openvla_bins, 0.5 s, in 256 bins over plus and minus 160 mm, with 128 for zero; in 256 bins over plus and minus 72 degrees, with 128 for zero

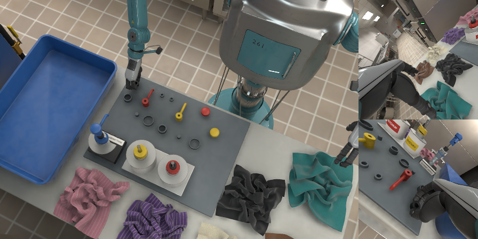R -186 -158 1431, 0 38 93, -42 84 -34, 19, tips 15 31 124, 24 64 125, 6 65 125. L 498 76 1000, 0 37 93, 43 -84 34, 96, tips 15 12 123, 21 -106 124, 4 -106 125. Base. Camera 2198, 0 -37 -93

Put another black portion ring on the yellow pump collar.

135 155 63 128 127 125 10 127 127 128 128 129 128 128 129 129 128 128 128 128 128 128 255 128 128 128 128 128 128 128 128 128 128 128 128
